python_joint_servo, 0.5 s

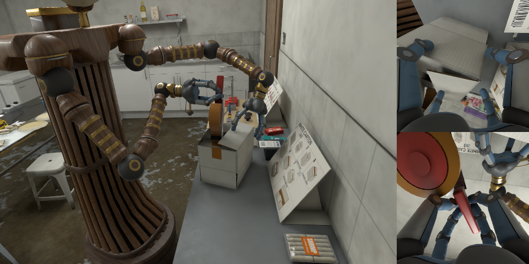R joints 5 38 -77 128 -41 -90 1, 600 186 1199, 98 22 -2, -16 77 61, 13, tips 0 -20 176, 30 -1 179, 24 13 170, -8 -2 170. L joints 52 92 -108 82 125 -73 -100, 697 291 962, -22 -44 -87, 43 76 -49, 155, tips 0 81 179, 99 3 178, -1 -94 180, -85 0 180. Torso joints 354. Base. Camera 1046 -855 1544, -44 79 -43, 89 45 -7
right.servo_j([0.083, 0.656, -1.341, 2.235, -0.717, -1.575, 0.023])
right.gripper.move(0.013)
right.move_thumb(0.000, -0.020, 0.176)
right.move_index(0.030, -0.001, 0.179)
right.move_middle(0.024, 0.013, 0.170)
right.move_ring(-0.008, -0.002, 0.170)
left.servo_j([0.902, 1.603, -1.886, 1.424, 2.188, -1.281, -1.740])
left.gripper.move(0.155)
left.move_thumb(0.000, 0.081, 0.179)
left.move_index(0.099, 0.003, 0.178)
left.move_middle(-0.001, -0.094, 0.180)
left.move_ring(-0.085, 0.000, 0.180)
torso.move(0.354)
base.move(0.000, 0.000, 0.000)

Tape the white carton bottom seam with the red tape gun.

right.servo_j([0.147, 0.691, -1.274, 2.386, -0.620, -1.625, -0.066])
right.gripper.move(0.000)
right.move_thumb(0.000, 0.004, 0.160)
right.move_index(-0.014, -0.002, 0.150)
right.move_middle(0.002, -0.014, 0.152)
right.move_ring(0.014, 0.002, 0.152)
left.servo_j([0.915, 1.605, -1.885, 1.450, 2.181, -1.248, -1.714])
left.move_thumb(0.000, 0.090, 0.179)
left.move_index(0.090, 0.000, 0.178)
left.move_middle(0.000, -0.089, 0.179)
left.move_ring(-0.090, 0.000, 0.179)
